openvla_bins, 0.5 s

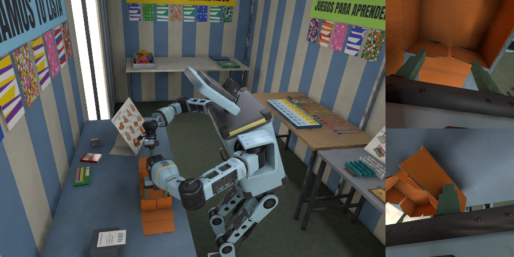R -251 188 1697, 6 100 3, 23 -4 97, 0. L -186 348 1393, -4 89 46, 98 -6 20, 87. Base. Camera 1041, 4 -89 -46

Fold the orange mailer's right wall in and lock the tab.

132 133 103 143 73 159 166 128 126 127 128 128 128 200 128 128 128
